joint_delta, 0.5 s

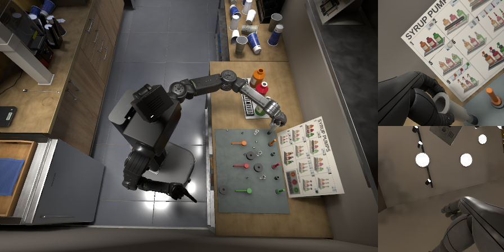R joints -20 14 -2 138 28 50 -29, 353 -244 372, 80 -18 57, -57 3 82, 81, tips 13 -10 103, 18 89 104, 3 90 105, -11 90 102, -24 88 86. L joints 78 51 -78 72 54 -64 51, 660 386 157, 0 -1 -100, -91 -41 0, 23, tips 13 -19 104, 20 -54 105, 5 -55 106, -8 -33 52, -18 -34 47. Torso joints 771. Base. Camera 396 -308 1275, -19 37 -91, 91 42 -1

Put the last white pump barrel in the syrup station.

Rt500500500i500500500m500500500r500500500l500500500 L514501508504509480490485t501487497i499506499m500508497r500500497l500499497
